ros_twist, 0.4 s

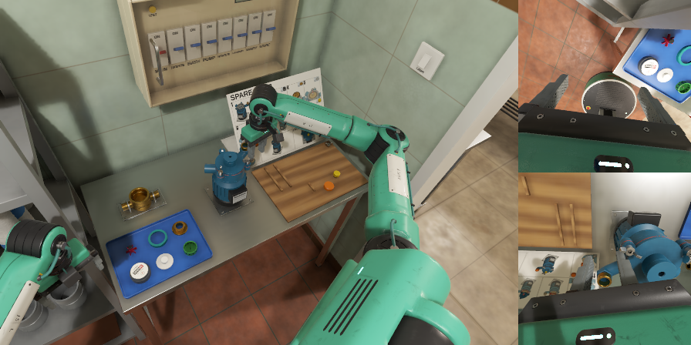R 564 -455 209, 1 0 -100, 13 99 0, 36. L 609 155 205, 0 0 -100, 0 -100 0, 110. Base. Camera 155 158 996, 34 -54 -77, -78 -62 9

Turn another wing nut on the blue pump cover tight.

right_twist: {linear: {x: -0.037, y: 0.066, z: -0.001}, angular: {x: 0.00, y: 0.00, z: 0.00}}
right_gripper: {position: 0.036}
left_twist: {linear: {x: -0.001, y: -0.001, z: 0.001}, angular: {x: 0.00, y: 0.00, z: 0.00}}
left_gripper: {position: 0.110}
cmd_vel: {linear: {x: 0.000, y: 0.000}, angular: {z: 0.000}}
